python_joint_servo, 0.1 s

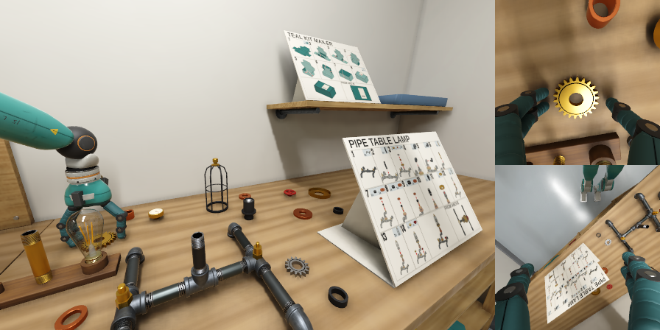R joints 121 62 -75 77 -65 112 137, 461 -212 479, 0 0 -100, 0 100 0, 126, tips 0 -75 146, 12 74 147, -12 74 147. L joints 76 69 -98 62 -71 59 -61, 503 488 21, 0 -1 -100, 42 -91 1, 85, tips 0 51 146, 12 -50 147, -12 -51 147. Torso joints 485. Base. Head 14 15. Camera 199 23 311, 94 24 -25, 25 -97 0
right.servo_j([2.113, 1.082, -1.309, 1.345, -1.126, 1.961, 2.393])
right.gripper.move(0.126)
right.move_thumb(0.000, -0.075, 0.146)
right.move_index(0.012, 0.074, 0.147)
right.move_middle(-0.012, 0.074, 0.147)
left.servo_j([1.327, 1.206, -1.714, 1.089, -1.231, 1.032, -1.070])
left.gripper.move(0.085)
left.move_thumb(0.000, 0.051, 0.146)
left.move_index(0.012, -0.050, 0.147)
left.move_middle(-0.012, -0.051, 0.147)
torso.move(0.485)
base.move(0.000, 0.000, 0.000)
head.move(0.250, 0.254)

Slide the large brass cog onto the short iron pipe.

right.servo_j([2.113, 1.079, -1.310, 1.341, -1.127, 1.961, 2.392])
left.servo_j([1.310, 1.186, -1.712, 1.063, -1.229, 1.020, -1.077])
left.move_thumb(0.000, 0.052, 0.146)
left.move_index(0.012, -0.051, 0.147)
left.move_middle(-0.012, -0.050, 0.147)
